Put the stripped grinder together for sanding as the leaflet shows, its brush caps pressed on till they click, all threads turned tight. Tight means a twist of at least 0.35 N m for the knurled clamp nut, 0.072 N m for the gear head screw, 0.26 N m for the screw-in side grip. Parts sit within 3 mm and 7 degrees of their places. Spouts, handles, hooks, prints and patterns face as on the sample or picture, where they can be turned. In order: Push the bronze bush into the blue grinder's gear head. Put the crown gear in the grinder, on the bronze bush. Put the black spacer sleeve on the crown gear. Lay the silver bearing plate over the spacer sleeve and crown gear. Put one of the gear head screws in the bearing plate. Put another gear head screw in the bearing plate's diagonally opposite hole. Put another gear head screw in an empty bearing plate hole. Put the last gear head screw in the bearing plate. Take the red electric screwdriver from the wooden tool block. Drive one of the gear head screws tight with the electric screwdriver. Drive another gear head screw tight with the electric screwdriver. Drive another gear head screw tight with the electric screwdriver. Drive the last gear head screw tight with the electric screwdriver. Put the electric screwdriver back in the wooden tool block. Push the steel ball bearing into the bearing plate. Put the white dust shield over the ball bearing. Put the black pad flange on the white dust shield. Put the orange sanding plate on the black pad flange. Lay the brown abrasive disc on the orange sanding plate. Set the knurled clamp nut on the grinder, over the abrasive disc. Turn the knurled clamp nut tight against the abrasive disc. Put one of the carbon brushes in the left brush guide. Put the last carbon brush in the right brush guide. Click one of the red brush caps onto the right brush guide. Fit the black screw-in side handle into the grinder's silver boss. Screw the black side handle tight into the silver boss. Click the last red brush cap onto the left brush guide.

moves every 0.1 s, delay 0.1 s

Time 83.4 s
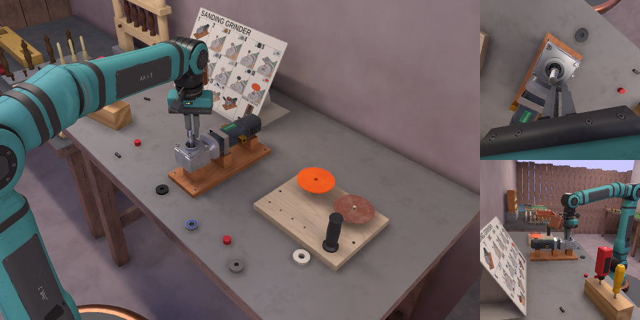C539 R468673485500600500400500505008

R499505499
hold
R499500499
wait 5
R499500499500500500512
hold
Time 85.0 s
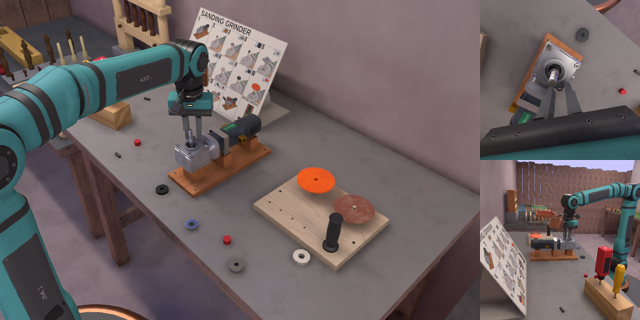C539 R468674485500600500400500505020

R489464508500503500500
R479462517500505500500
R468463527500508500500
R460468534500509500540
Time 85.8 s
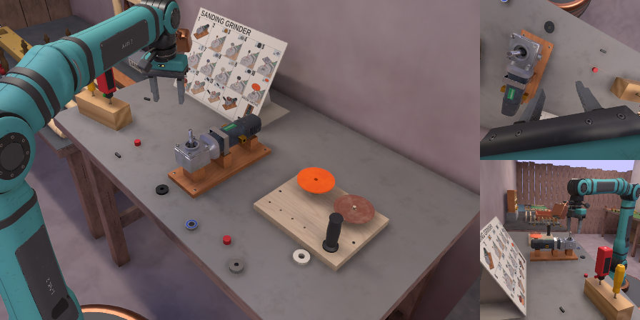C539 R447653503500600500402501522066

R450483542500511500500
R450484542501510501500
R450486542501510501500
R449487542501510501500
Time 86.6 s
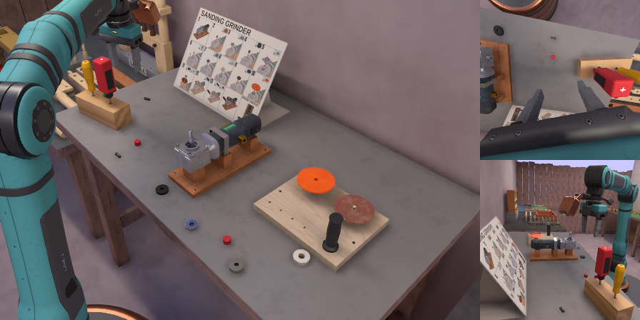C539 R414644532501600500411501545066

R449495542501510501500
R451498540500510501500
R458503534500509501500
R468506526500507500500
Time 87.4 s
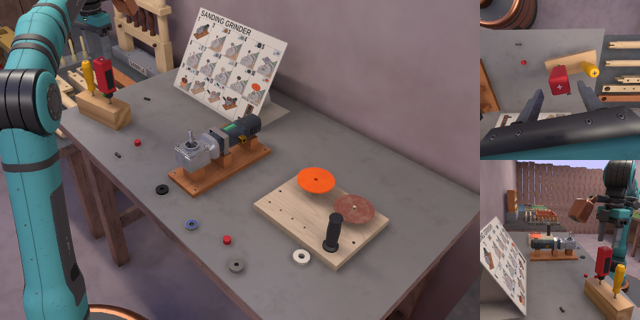C539 R393644550500600500419500558066

hold
hold
R500499499
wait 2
R501510499
R502522500
R502531500
R501534499
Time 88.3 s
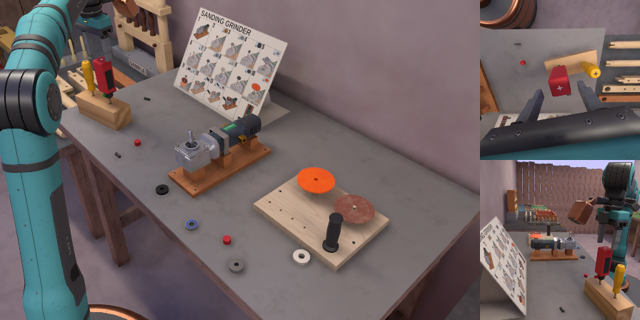C539 R394647550500600500419500558066

R500535499
R499535498
R499532499
R499528499
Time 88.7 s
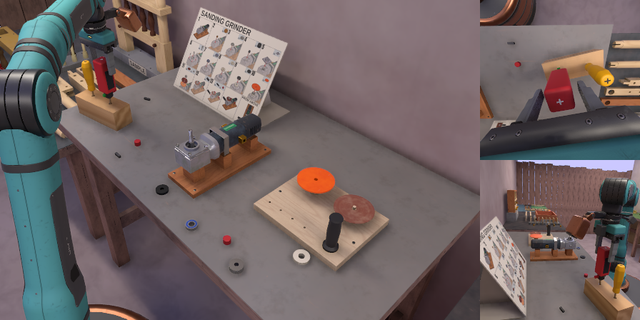C539 R394659550500600500419500558066

R500518499
hold
R500502499
hold
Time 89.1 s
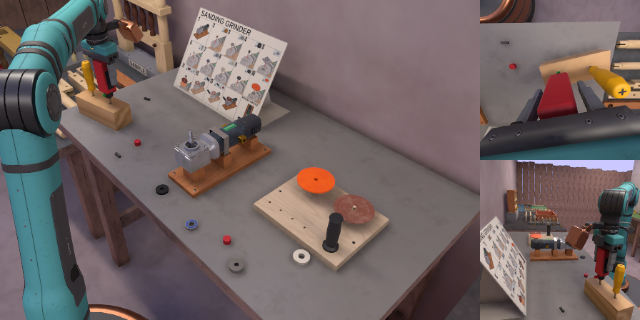C539 R394666550500600500419500558066

hold
R499500499500500500465
hold
hold
hold
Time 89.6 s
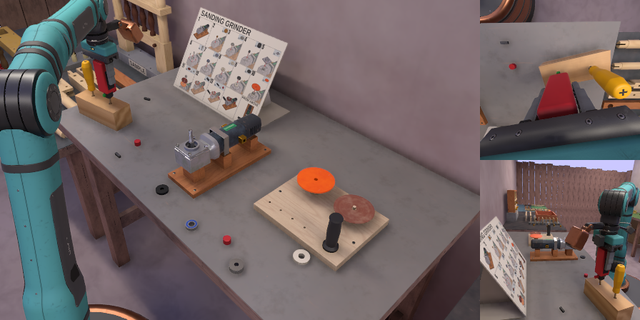C539 R394666550500600500419500558042

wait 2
R500492499
R500479499
R500461499
R500445498
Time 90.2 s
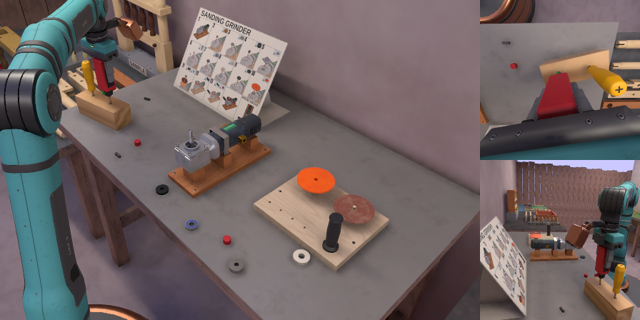C539 R394661550500600500419500558042

R500440498
R501444497
R508456491
R520468480
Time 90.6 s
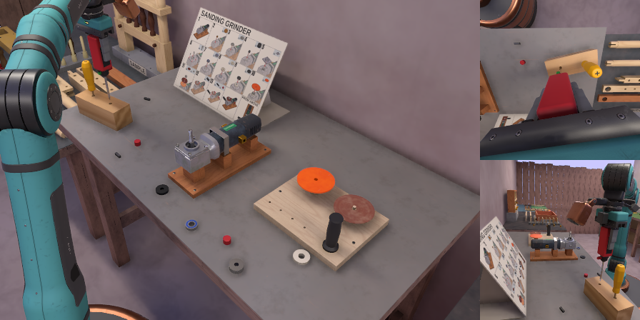C539 R394645550500600500419500558042

R534478469
R544485460
R549489456
R551491453
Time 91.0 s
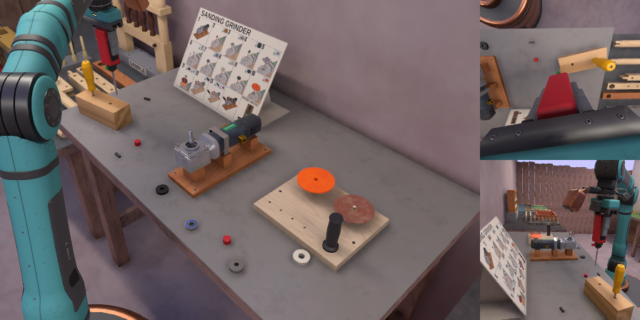C539 R406638540500600500419500558042

R552493452
R552494452
R552495452
R552496453
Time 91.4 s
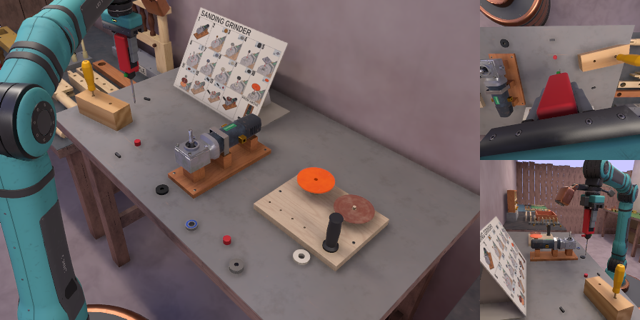C539 R425636522500600500419500558042

R552497452
R552497452
R552497452
R553497452
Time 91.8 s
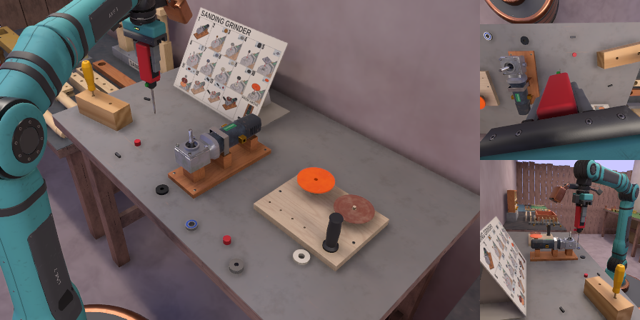C539 R441635509500600500419500558042

R552498452
R552498453
R548499456
R541499463
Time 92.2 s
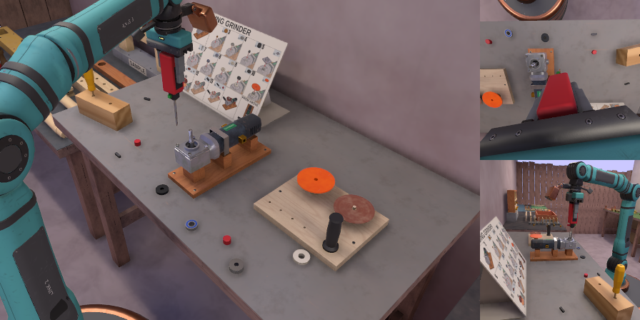C539 R458635493500600500419500558042

R529499473
R516499485
hold
R501499498500500500500
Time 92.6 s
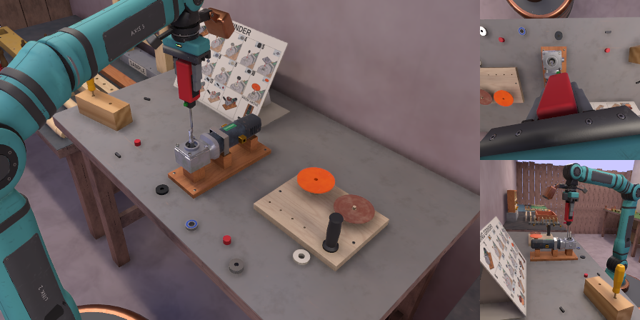C539 R468635485500600500419500558042

hold
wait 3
R498499500
hold
hold
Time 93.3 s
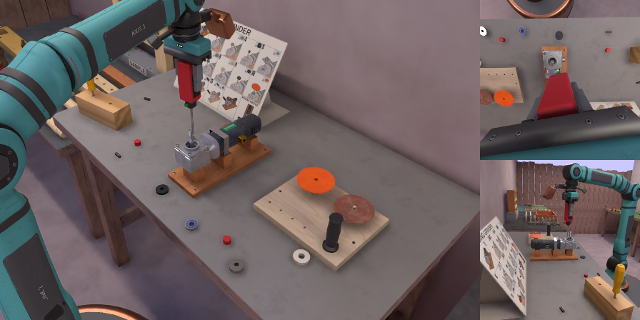C539 R468635485500600500419500558042

hold
R500501499
R500504499
R500506499
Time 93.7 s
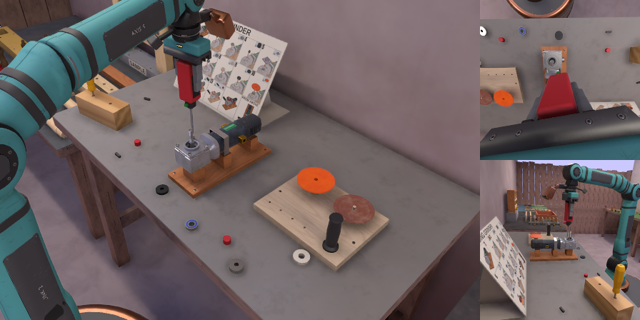C539 R468636485500600500419500558042

R500506499
R499505499
R499505499
hold
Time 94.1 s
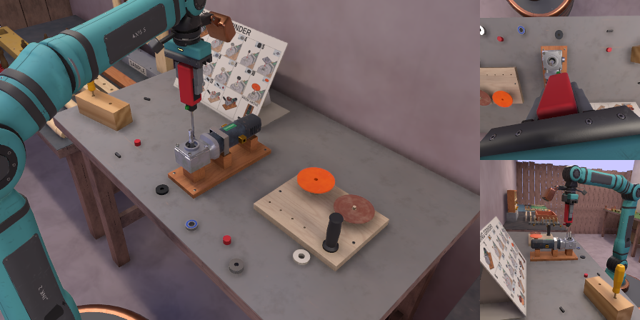C539 R468637485500600500419500558042

hold
hold
hold
hold
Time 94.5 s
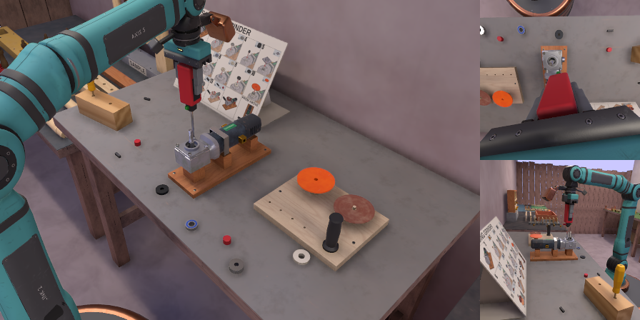C539 R468637485500600500419500558042

R499504500
hold
hold
R499504499
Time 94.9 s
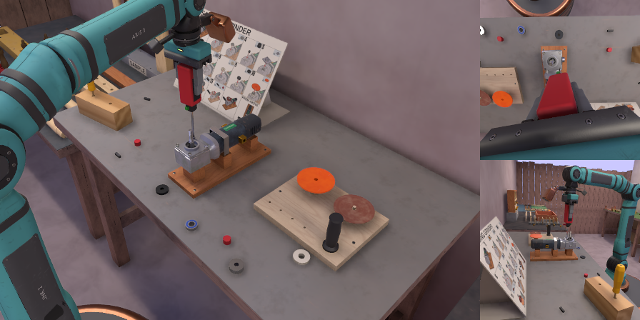C539 R468638485500600500419500558042

hold
hold
hold
hold
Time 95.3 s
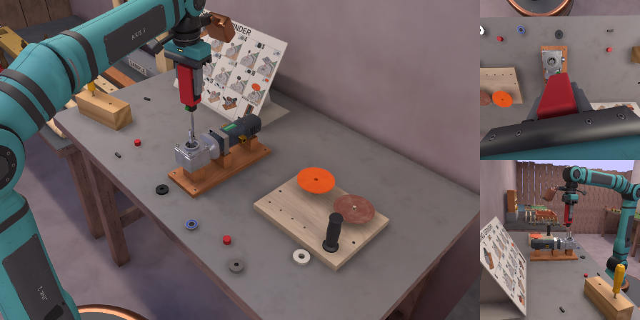C539 R468638485500600500419500558042

hold
hold
R499504499
hold
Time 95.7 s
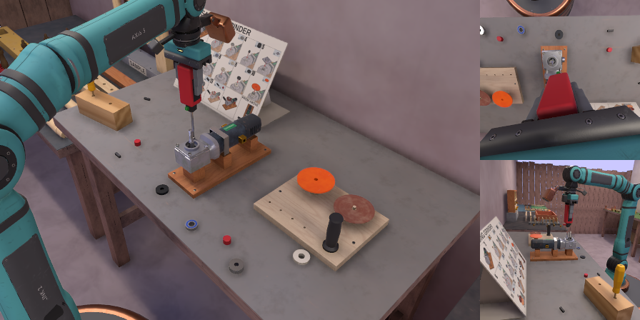C539 R468638485500600500419500558042

hold
hold
R499504500
hold
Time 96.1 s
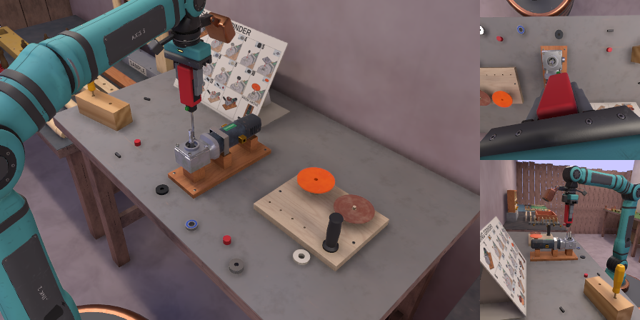C539 R468638485500600500419500558042

hold
R499504499
hold
hold
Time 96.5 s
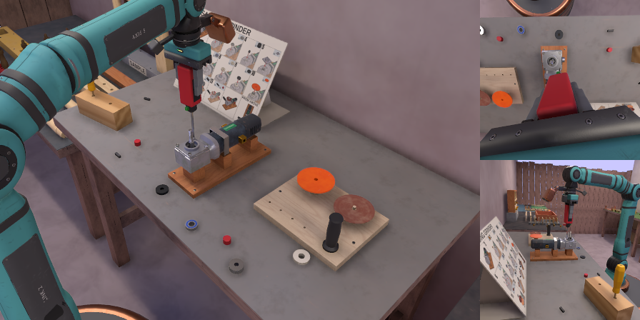C539 R468638485500600500419500558042

hold
hold
hold
hold
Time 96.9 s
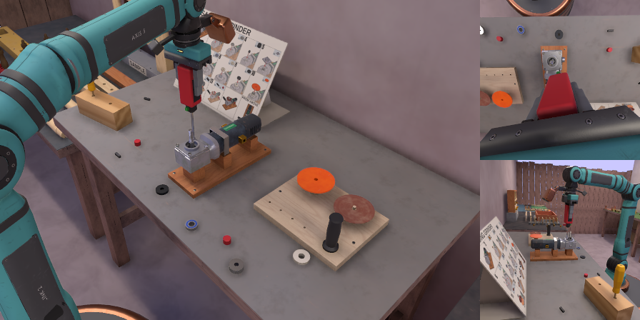C539 R468638485500600500419500558042

hold
hold
hold
hold
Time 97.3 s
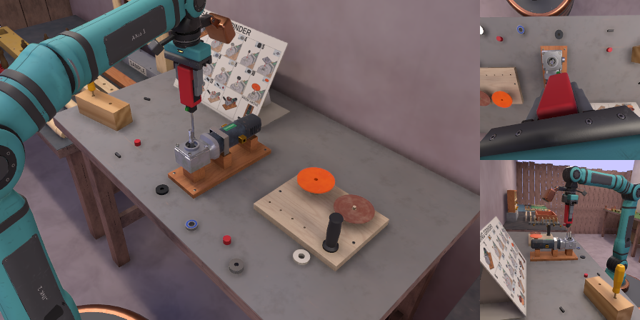C539 R468638485500600500419500558042

hold
hold
R499503499
hold
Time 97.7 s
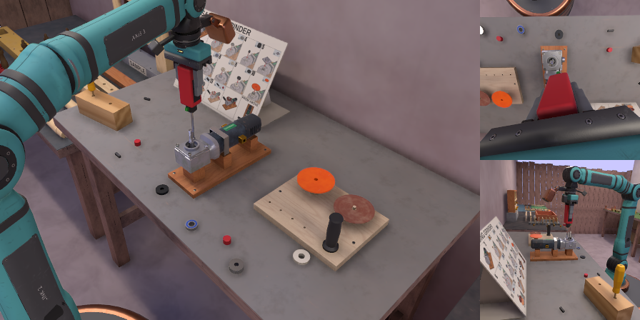C539 R468638485500600500418500558042

hold
hold
hold
hold
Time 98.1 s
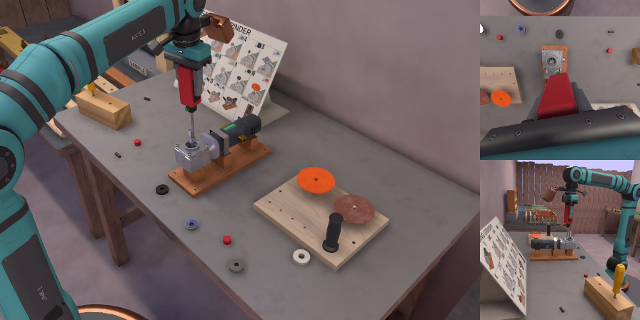C539 R468638485500600501417500556042

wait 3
R499502499499499500500
R499501500499497500500
R499500500499495500500
R499498499500495500500
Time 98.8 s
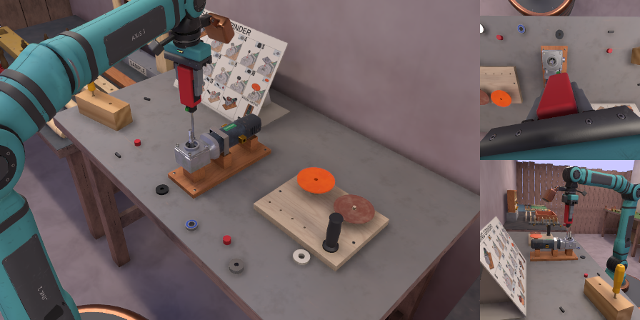C539 R468638485500600500417500556042

R499491499
R501484496
R510483488500502500500
R519488478500504500500
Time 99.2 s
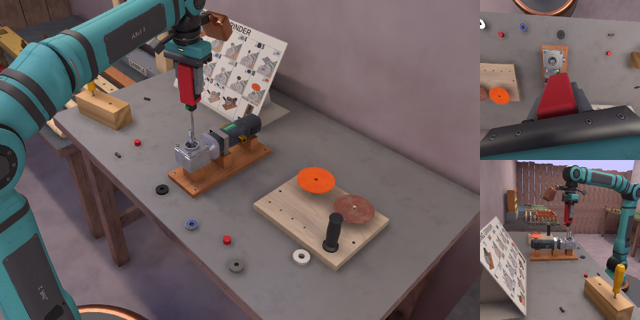C539 R468636485500600500415500553042

R524494472500505500500
R523498473500505500500
R516502481
R508505490
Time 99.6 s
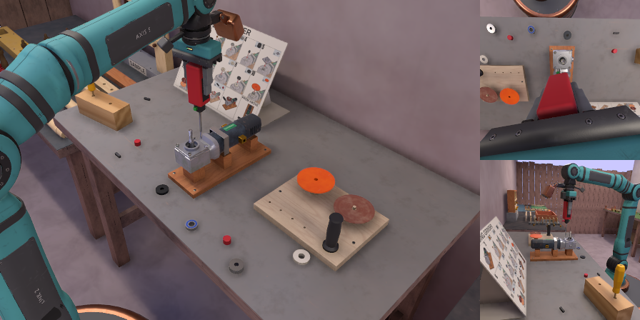C539 R475634477500600500418500557042

R502507496
R499508499
R499508499
R499507499
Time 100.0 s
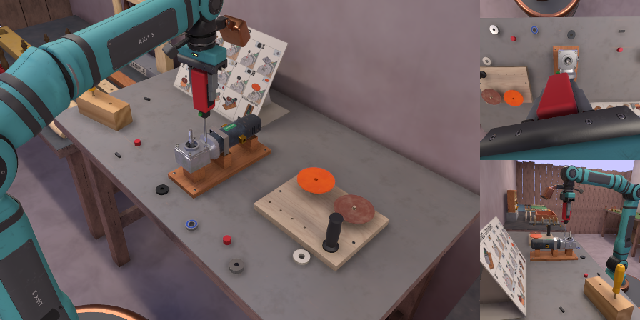C539 R477637475500600500418500558042

R499505499
hold
hold
hold
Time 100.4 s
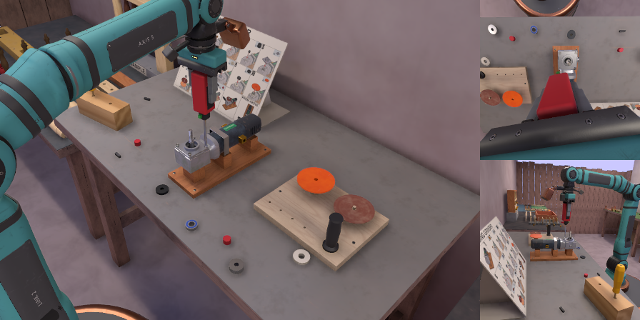C539 R477637475500600500418500558042

hold
hold
hold
R499504500
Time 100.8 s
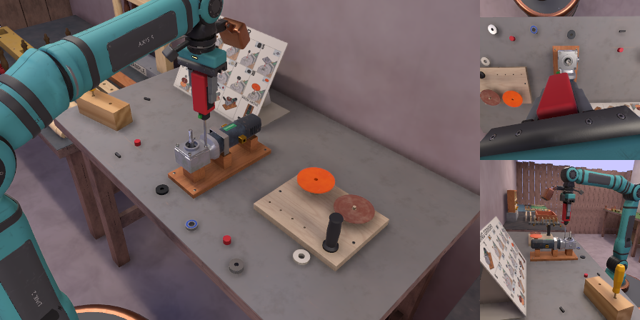C539 R477637475500600500418500558042

hold
hold
R500504500
hold
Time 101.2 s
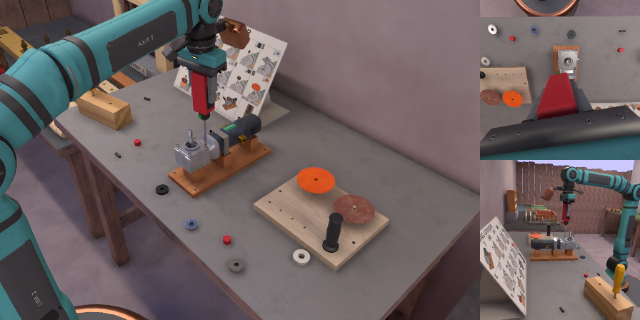C539 R477637475500600500418500558042

hold
hold
R499504500
hold
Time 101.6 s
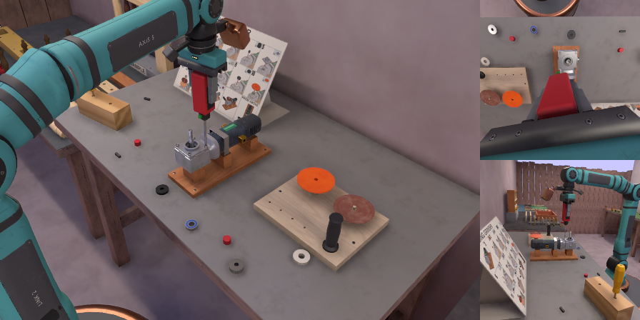C539 R477638475500600500418500558042

R499505500
hold
hold
hold
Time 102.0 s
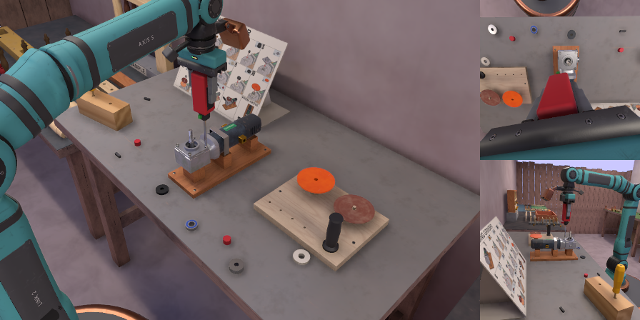C539 R477638475500600500418500558042

hold
hold
hold
hold
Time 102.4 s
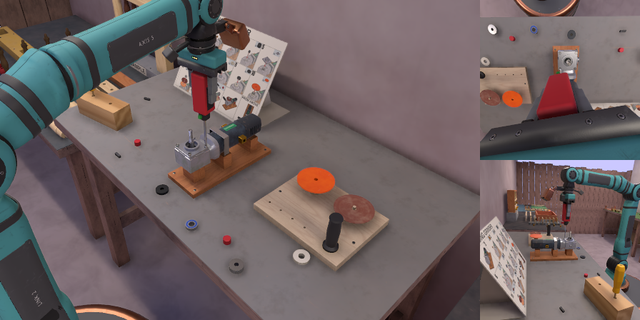C539 R477638475500600500418500558042

hold
hold
hold
hold
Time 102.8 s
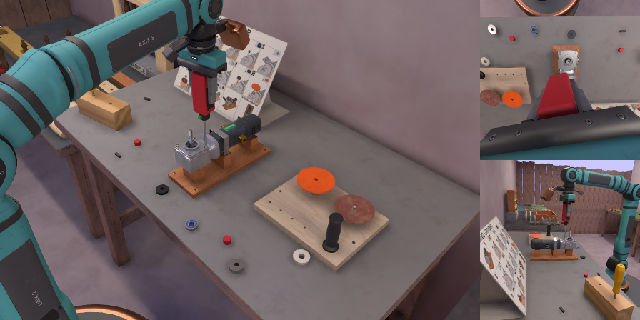C539 R477638475500600500418500558042

R500504499
hold
hold
R499504500
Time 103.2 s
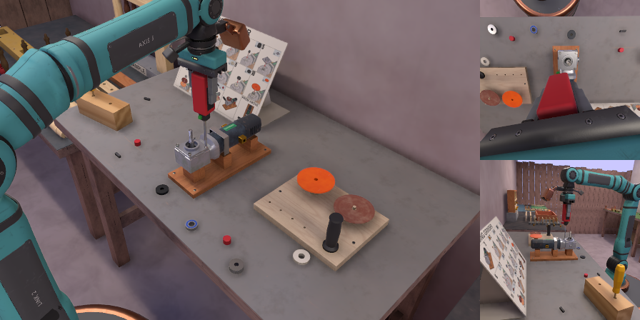C539 R477638475500600500418500558042

hold
hold
hold
R500503500500501500500
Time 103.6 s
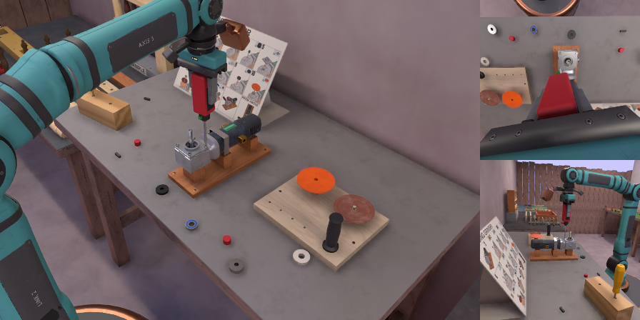C539 R477638475500600500418500558042

hold
hold
hold
hold
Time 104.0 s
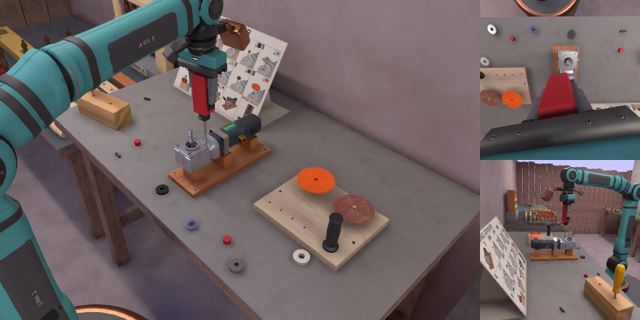C539 R477638475500600500418500558042

hold
R499503500
hold
hold
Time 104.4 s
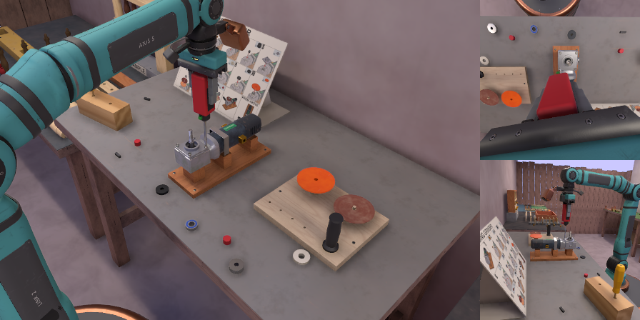C539 R477638475500600500418500557042

R499502500500499500500
R499501500500496500500
R499500500500494500500
R499498500500493500500
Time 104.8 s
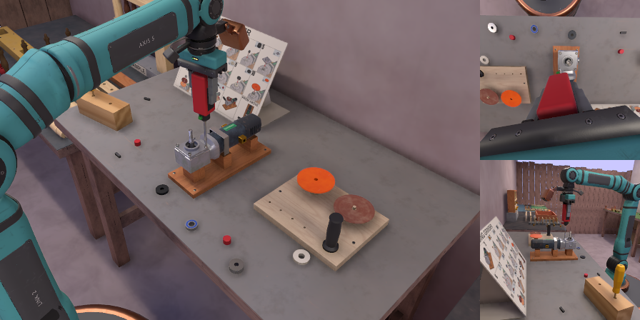C539 R477638475500600500417500555042

R499491499
R497484497
R488483489500502499500
R478488480500505499500
